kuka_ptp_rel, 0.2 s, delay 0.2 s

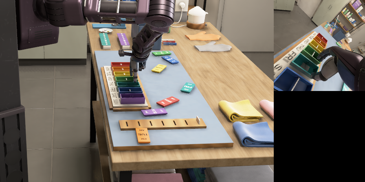R joints 102 53 -140 119 49 -17 35, 417 -135 91, 0 1 -100, 56 83 1, 45, tips 13 11 104, 20 69 105, 6 68 105, -8 34 55, -18 33 50. Torso joints 743. Base. Camera -692 -1379 773, 61 68 -41, 76 -65 5

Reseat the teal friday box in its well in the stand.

PTP_REL {A1 0.07, A2 0.03, A3 -0.14, A4 -0.02, A5 0.06, A6 0.11, A7 -0.09}
GRIP(50.3)
